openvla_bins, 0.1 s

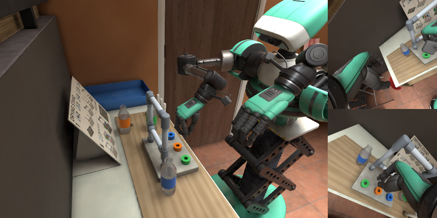R 85 91 764, -2 85 52, -94 17 -30, 2, tips 14 37 125, 25 53 126, 6 55 126, -10 41 64, -22 40 58. L 226 63 529, -1 86 51, 94 -17 30, 60, tips 15 -9 124, 21 -84 126, 4 -84 126, -13 -85 122, -27 -87 109. Camera 639, 1 -86 -51

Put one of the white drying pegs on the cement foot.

123 119 142 127 129 127 135 128 125 127 126 132 127 128 127 127 128 128 128 128 128 128 128 128 128 128 128 128 158 128 128 128 128 128 128 128 128 128 128 128 128 128 128 128
